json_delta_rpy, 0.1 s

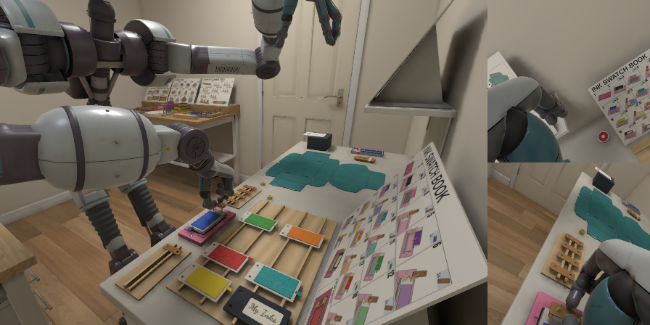R 509 12 46, 0 -2 -100, 9 100 -2, 3, tips 24 39 134, 27 69 136, 9 56 78. L 660 240 496, 0 0 -100, -100 0 0, 119, tips 22 14 152, 30 -130 154, 6 -130 154. Base. Camera 906 -455 412, -51 78 -36, 84 54 -2

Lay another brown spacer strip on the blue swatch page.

{"right": {"position": {"x": 0.2, "y": -0.4, "z": -0.3}, "grip": 0.00}}
